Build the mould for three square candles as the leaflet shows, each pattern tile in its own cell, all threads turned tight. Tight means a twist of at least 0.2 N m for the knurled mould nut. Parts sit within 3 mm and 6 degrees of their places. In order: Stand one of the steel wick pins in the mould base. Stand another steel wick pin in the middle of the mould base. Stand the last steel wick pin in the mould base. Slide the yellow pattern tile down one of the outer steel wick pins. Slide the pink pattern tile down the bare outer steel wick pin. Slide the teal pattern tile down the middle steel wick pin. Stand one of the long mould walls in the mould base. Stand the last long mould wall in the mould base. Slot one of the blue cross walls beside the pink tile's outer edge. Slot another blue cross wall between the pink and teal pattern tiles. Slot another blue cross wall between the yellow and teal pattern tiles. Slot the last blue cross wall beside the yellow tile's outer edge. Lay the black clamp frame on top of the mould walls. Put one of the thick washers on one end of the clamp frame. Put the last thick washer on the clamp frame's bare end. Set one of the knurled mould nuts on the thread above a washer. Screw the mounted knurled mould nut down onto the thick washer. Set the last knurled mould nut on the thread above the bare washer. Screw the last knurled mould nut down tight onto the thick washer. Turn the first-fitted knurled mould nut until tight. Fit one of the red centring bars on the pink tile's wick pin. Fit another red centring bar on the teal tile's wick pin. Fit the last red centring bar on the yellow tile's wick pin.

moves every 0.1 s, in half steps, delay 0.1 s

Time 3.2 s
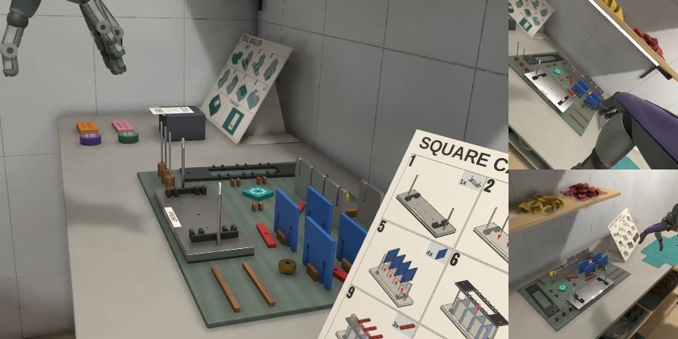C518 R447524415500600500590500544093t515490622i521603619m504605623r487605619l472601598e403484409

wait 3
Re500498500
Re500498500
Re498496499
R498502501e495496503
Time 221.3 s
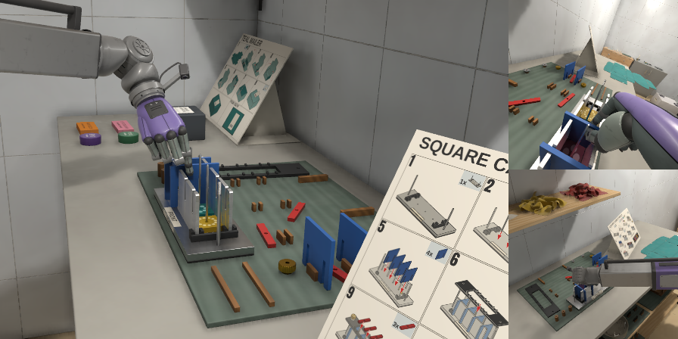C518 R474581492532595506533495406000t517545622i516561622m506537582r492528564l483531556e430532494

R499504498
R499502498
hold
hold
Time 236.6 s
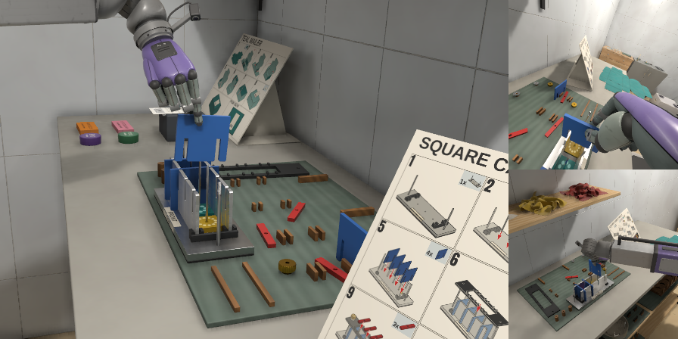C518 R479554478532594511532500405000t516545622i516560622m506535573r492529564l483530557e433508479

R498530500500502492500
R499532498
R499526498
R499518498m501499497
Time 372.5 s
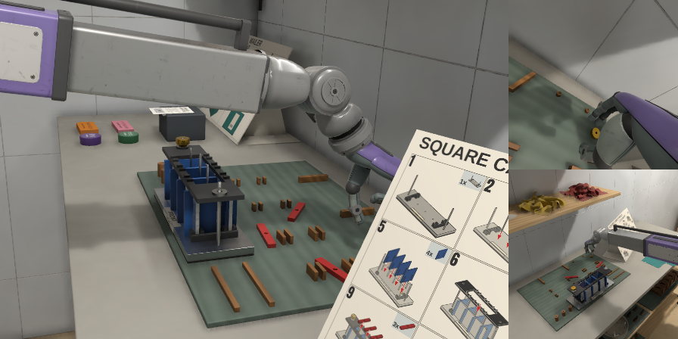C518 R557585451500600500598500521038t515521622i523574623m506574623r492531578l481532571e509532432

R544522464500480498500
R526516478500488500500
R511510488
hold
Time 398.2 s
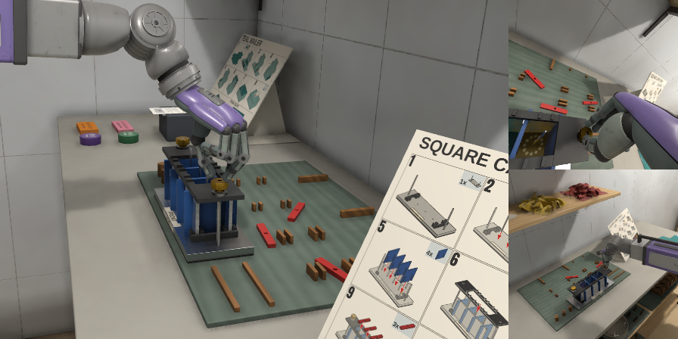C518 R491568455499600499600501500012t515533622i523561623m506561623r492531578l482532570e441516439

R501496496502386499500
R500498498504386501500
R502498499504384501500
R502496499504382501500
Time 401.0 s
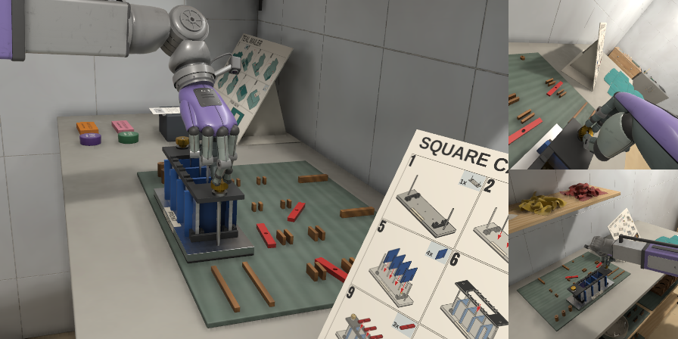C518 R490569455501600501527501404011t515535622i523561623m506561623r492531578l482532570e460517467

R502504499497584503500
R502494499498536501500
R501492496498472501500t501496501m501499500
R500492498500420500500m501500500
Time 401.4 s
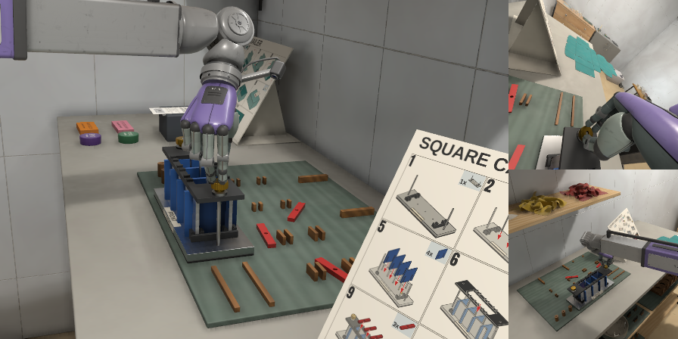C518 R491569455500600500489500401014t516532624i523561623m506560623r492531578l482532570e468517470

R499494498500390500500t499501499
R498496500500380500500t499502499m500501500
R499498498499380498500t499503499
R499498498500380498500
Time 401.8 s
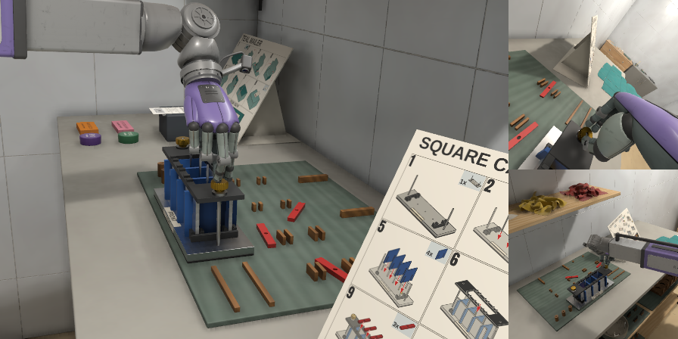C518 R491568455499600500554501416013t515533623i523561623m507560623r492531578l482532570e450516461

R497498497500380498500
R497498497502380499500
R499498498502382499500
R501496496502386499500
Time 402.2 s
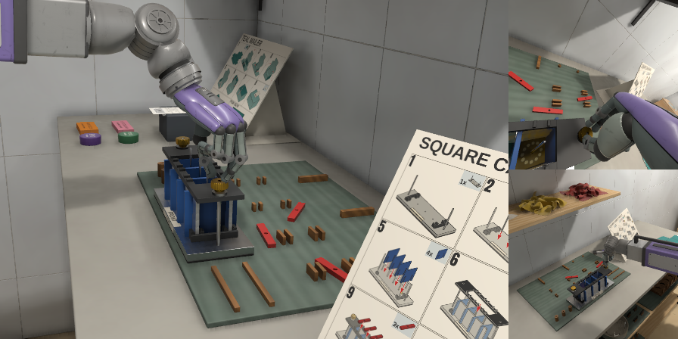C518 R490569455498600499600502494012t515534622i523561623m507561623r492531578l482532570e441516442

R501496496503386497500
R501496496505386497500
R500498498504386499500
R500496498502382500500
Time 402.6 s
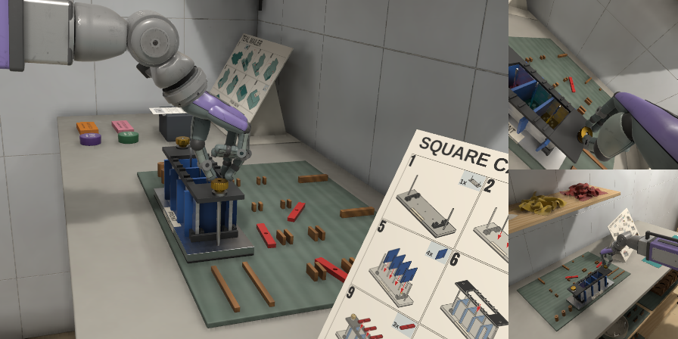C518 R491569455499600499575501566012t515534622i523561623m507561623r492531578l482532570e448516427

R500496498502380500500
R500496498504380501500
R500504498504410501500
R500516498503454503500
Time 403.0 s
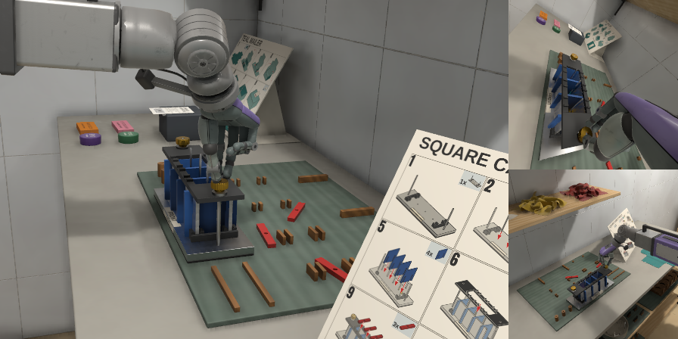C518 R491568455501600499513501599012t515534622i523561623m507561623r492531578l482532570e467517422

R498520500501516502500
R500516500500572502500
R500516500500606500500
R500514500500618500500t502499501
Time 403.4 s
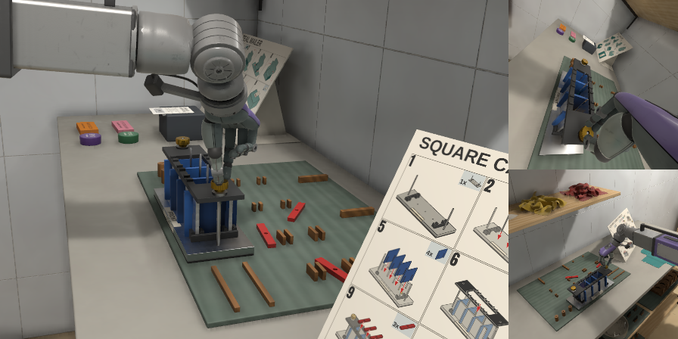C518 R491569455500600499533501594011t514535621i523561623m507561623r492531578l482532570e459517423

R500514500502618499500m499500500
R500514500502614499500t502498501i501500500
R500514500500610498500m499499500
R502514500499610498500
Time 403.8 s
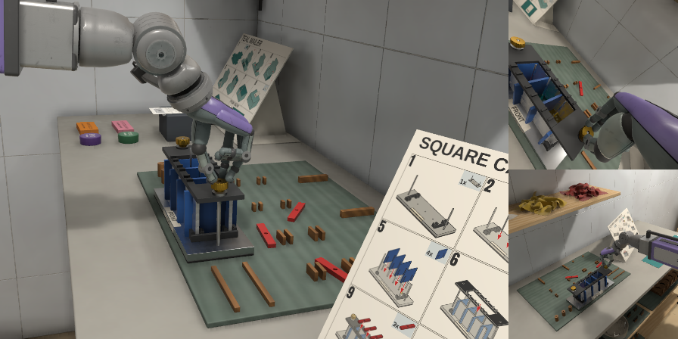C518 R490570455499600500591501542011t514536621i524561623m506562623r492531578l482532570e443517433

R502514500499614498500t502497502
R502514500500618498500t502497502
R502512500499618498500m501498499
R502512499498620500500t502496502i499500500
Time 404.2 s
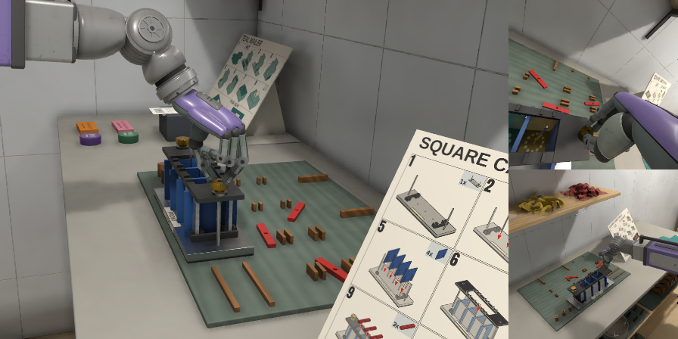C518 R490570455500600501594501465011t515535621i524561623m506562623r492531578l482532570e442517451

R504512499498622500500
R504512499498620500500
R502514500498620500500t502496502m500499500
R502514500498620501500
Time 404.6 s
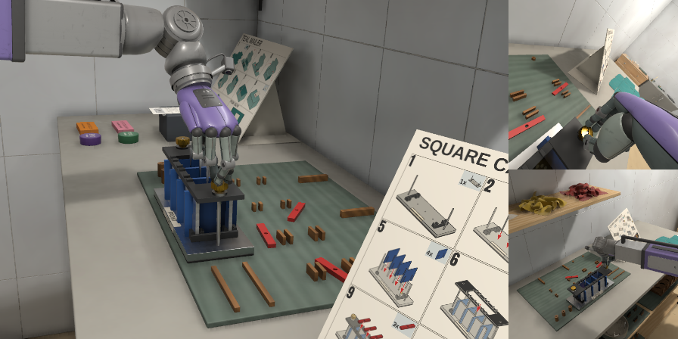C518 R490570455501600501528501404011t515535621i523561623m507561622r492531578l482532570e458518466

R502512499498604501500
R502512499497560503500
hold
R502512499500504502500
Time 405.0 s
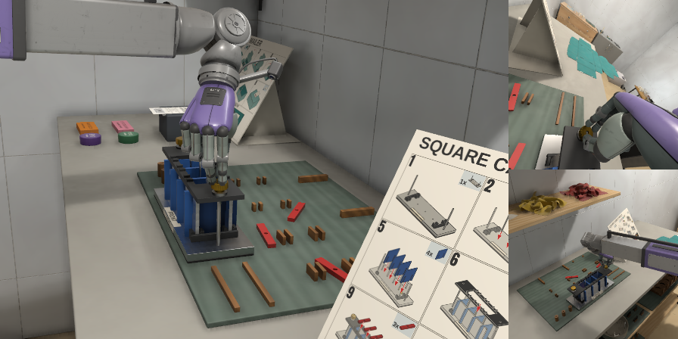C518 R490570455500600500481500402011t515534621i523561623m507561623r492531578l482532570e470518470

Rt501496502m499500500
Rt501496503
R501504496t501495503
R501492496498498500500i501501500
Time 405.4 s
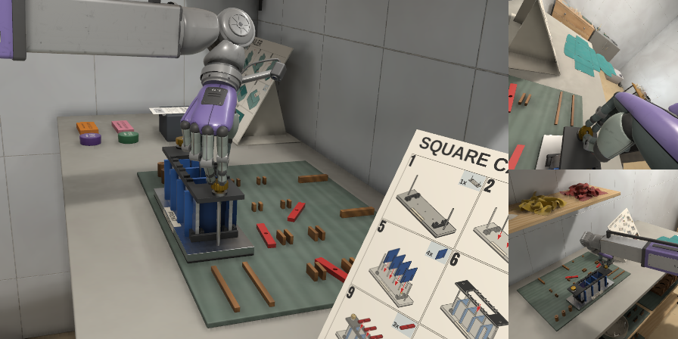C518 R490569455500600500481500402011t515535622i523561623m506561623r492531578l482532570e471517470

R500492498498464500500
R502494500500420500500m501500500
R499496498500390500500t499502498i500499500
R499496498500380498500t499504498
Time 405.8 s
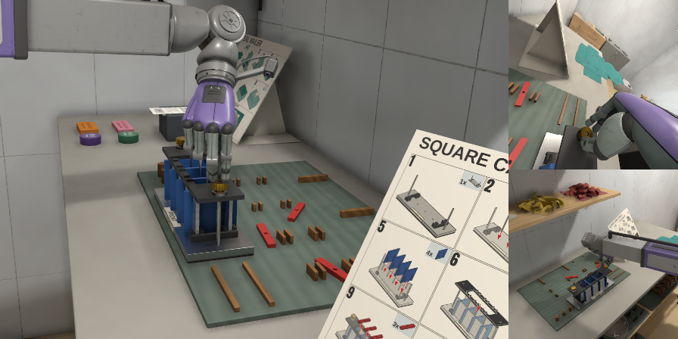C518 R491569455499600500526501403016t516531624i524562623m506561623r492531578l482532570e459517467

R499498498500380498500
R499498498500382498500
R499498498500382498500
R499496498502382499500
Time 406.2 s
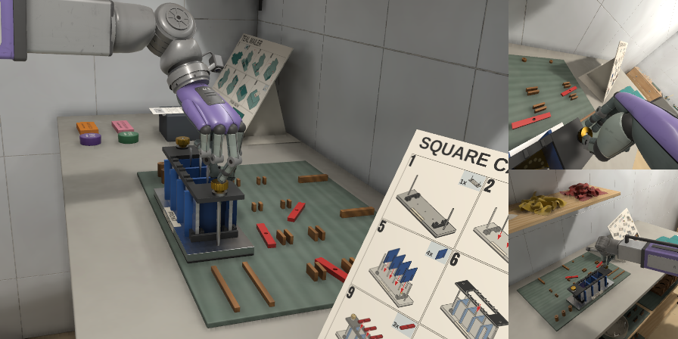C518 R491569455498600500584501445012t515534622i524561623m507561623r492531578l482532570e443516452

R499496498503382497500
R499496498503384497500
R499498496503386497500
R501496496502386499500
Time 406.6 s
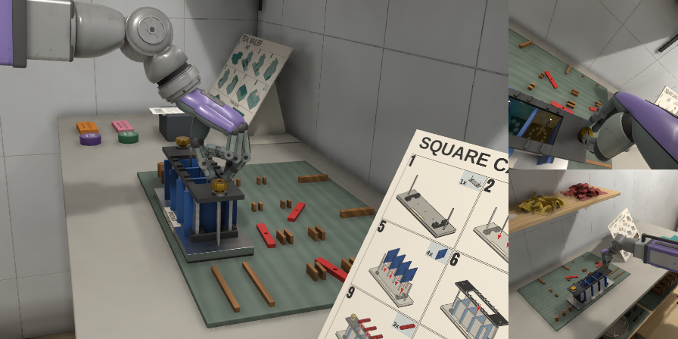C518 R490569455499600499597501524012t515534622i524561623m507561623r492531578l482532570e443516434

R501496496504388499500
R500496498504384501500
R502496499504380501500
R502496500504380501500
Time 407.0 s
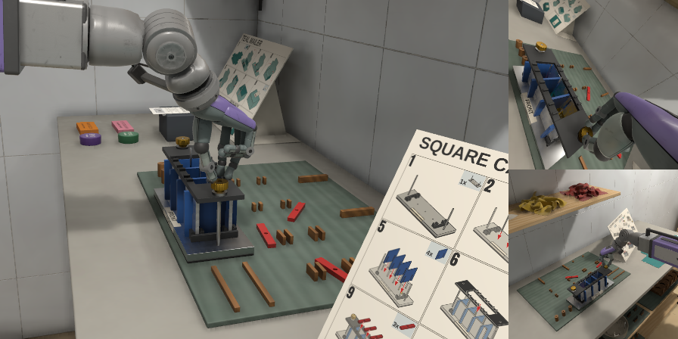C518 R490569455500600499551501586012t515534622i524561623m507561623r492531578l482532570e458516423

R500504500504408501500
R500516498501454502500
R499518498501516502500
R500516500500572502500
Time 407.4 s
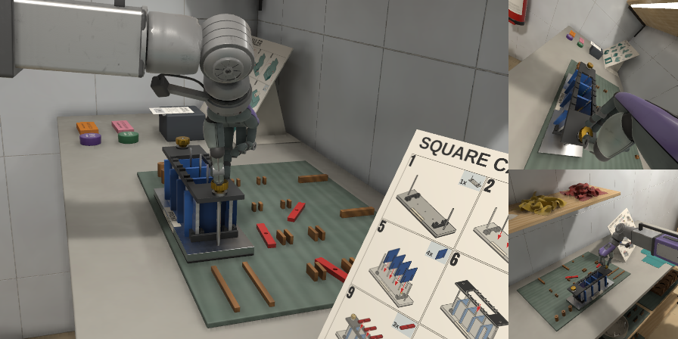C518 R491569455500600500508500600011t515535621i524561623m507561623r492531578l482532570e468517422

R500516500500606500500
R500514500500618500500t501498501i500501500
R500514500502616499500m499500500
R500514500502612499500i499501500
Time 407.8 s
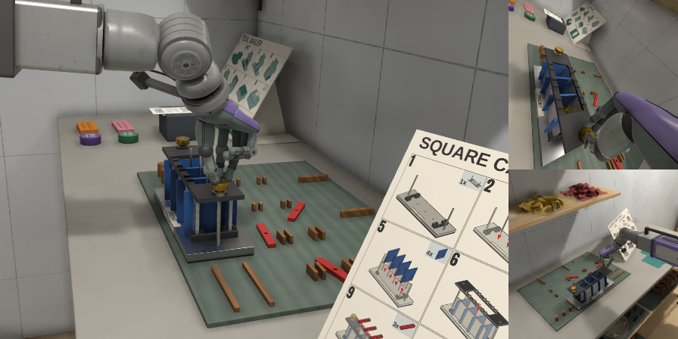C518 R491570455499600500575501566011t514535621i524561623m507562622r492531578l482532570e449517427

R500514500500612498500
R502514500499612498500t501497502m500499501
R502514500499614498500t501496502
R502514499500618498500i500499500
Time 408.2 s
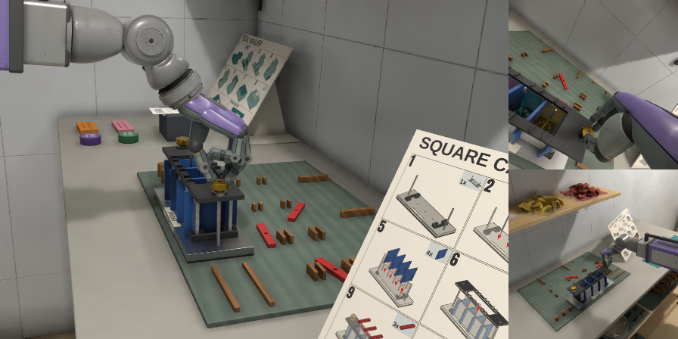C518 R490570455499600500600501505011t515536621i523562623m506562623r492531578l482532570e441517441

R502514499500620498500t501495502
R502514499498620500500
R502514499498620500500m500499500
R502512499498622500500t500495503
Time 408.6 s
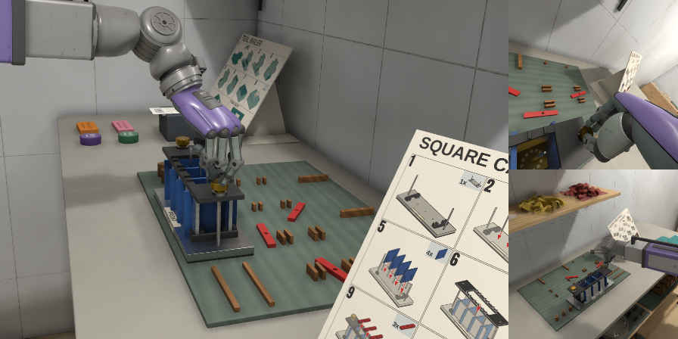C518 R490570455500600501572501430011t515535621i523561623m506561623r492531578l482532570e449518460

R502514500498620501500
R502514500498622501500i501500500
R502510499498604501500t500494502
R502498499498560501500
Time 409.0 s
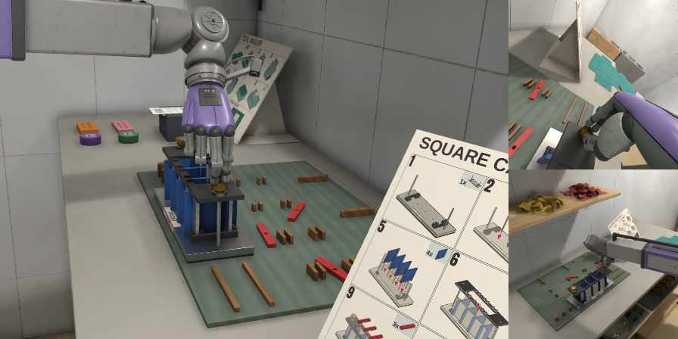C518 R490570455501600501497501400011t515535622i524561623m506561623r492531578l482532570e468518469

R500492498498504501500
R500492498500446502500
R499494498500404500500t500501499m500500499
R499496498500384500500t500504499
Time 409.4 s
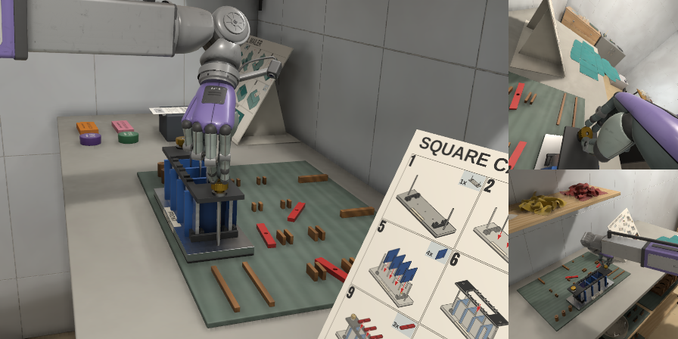C518 R491569455500600501516501401015t515530623i524561623m506560623r492531578l482532570e462517468

R499496498500380498500i499500500m500501500
R499496498500380498500
R499498498500382498500t500501499
R498498500500380498500
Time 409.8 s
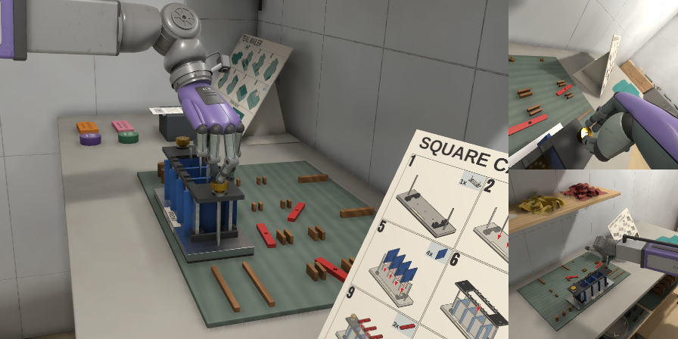C518 R491569455499600500578501437012t515534623i523561623m506561623r492531578l482532570e445516454

R499498498503382497500
R499496498503384497500
R501496496502386499500
R501496496504388499500
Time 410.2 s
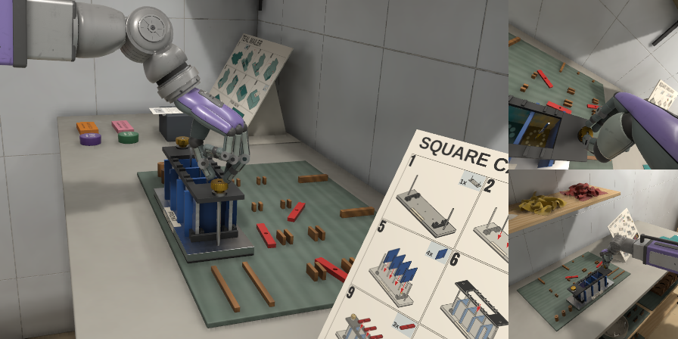C518 R490569455499600498597502524012t515534622i523561623m506561623r492531578l482532570e442516436

R500496498504388499500
R500496498504384499500
R502496499504382501500
R502496499504382501500
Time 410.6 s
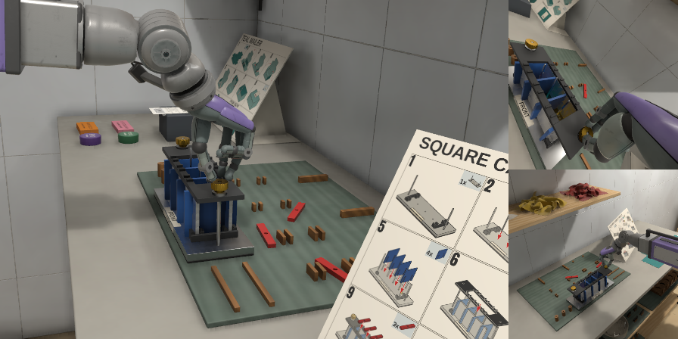C518 R490569455500600498559501581012t515534622i523561623m506561623r492531578l482532570e455516424

R502496499504392501500
R500496500504430501500
R500496498501472502500
hold
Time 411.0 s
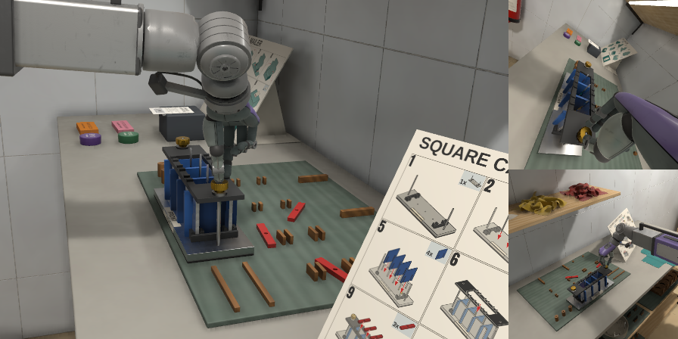C518 R491569455501600500503500600012t515534622i523561623m506561623r492531578l482532570e469517422

hold
R498500500
R498510500
R498520500500508500500
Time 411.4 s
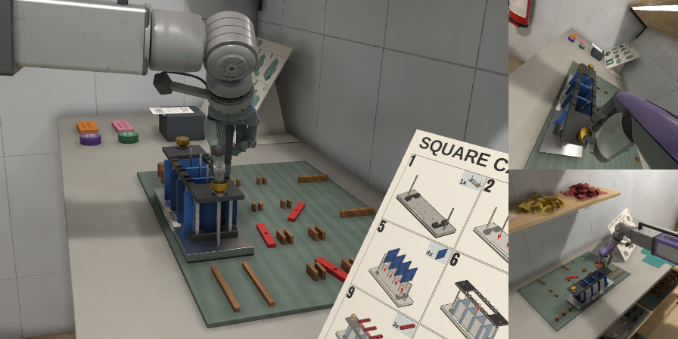C518 R491569455500600500502500600012t515534622i523561623m506561623r492531578l482532570e469517422

R500518498500546500500
R500514500500588500500t500500501
R500514500500614500500
R500514500500618498500t501499502m500499500
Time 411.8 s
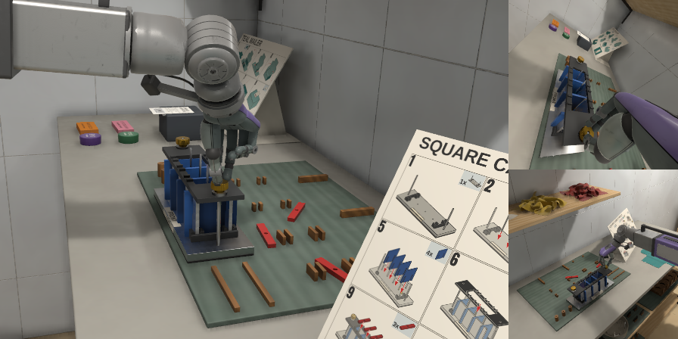C518 R491570455499600499550501586012t514535621i523561623m506562623r492531578l482532570e456518423

R500514500500614498500i501500500
R500514500500612498500
R502514500500612498500t501497502m500498499
R502514500500614498500m500497499
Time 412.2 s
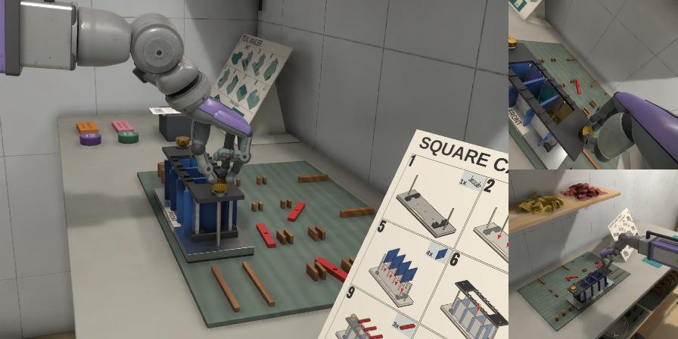C518 R490570455499600500597501526011t515536621i524562623m506563623r492531578l482532570e442517435

R502514500499614498500
R502514500499616498500t501496502i499499500m500497499
R502514499499620498500t501496503
R502512499498622500500t501495503m500497499
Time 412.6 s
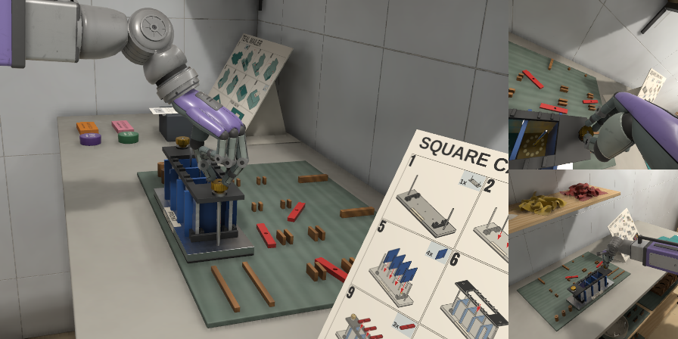C518 R490570455500600501586501448011t515535621i524561623m506562623r492531578l482532570e444518453

R502514499498620500500
R502514499496620501500m500497500
R502514500498620501500t501495502
R502514500498618501500
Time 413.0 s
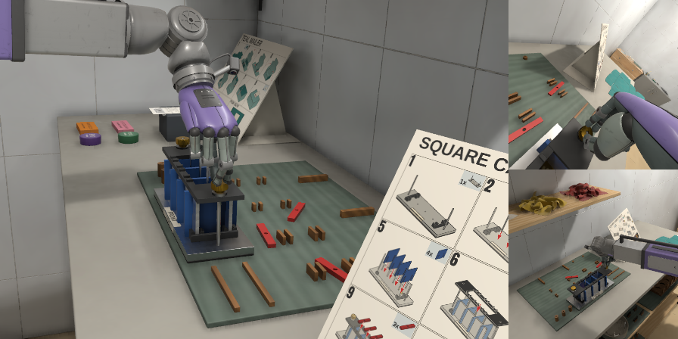C518 R490570455500600501529501404010t515535622i523561623m507560623r492531578l482532570e460518467

R502506499498588501500t502494502
R502494499
R502492499498478501500m499499499
R500492498500424500500t501497500
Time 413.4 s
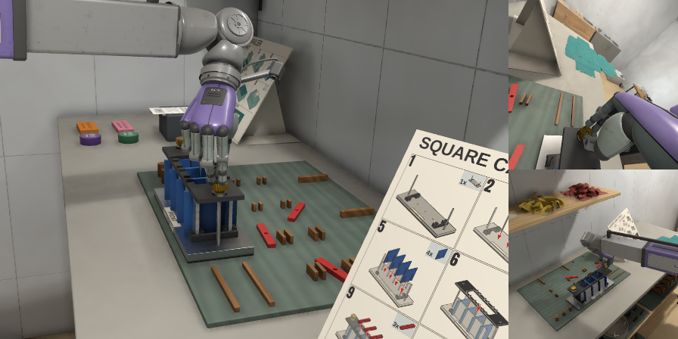C518 R491569455500600500483500401014t516531624i523561623m507560623r492531578l482532570e469517470

R499496498500392500500t499502499m500501500
R499496498500382500500t499504498m500502500
R499498498499382498500
R499498498500380498500m500501500
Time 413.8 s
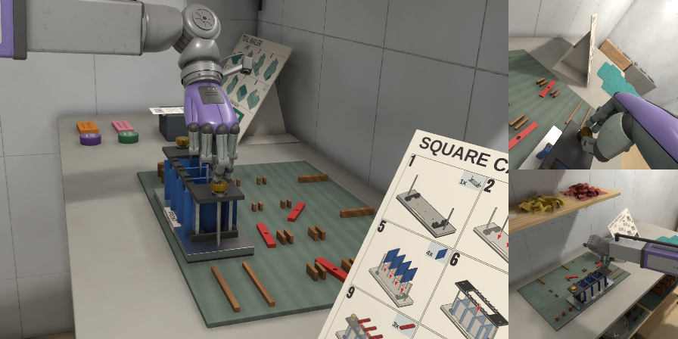C518 R491569455499600500552501415013t515533623i523561623m506560622r492531578l482532570e450517461

R497498497500380498500
R499496498502380499500
R499496498502382499500
R499496498503386497500
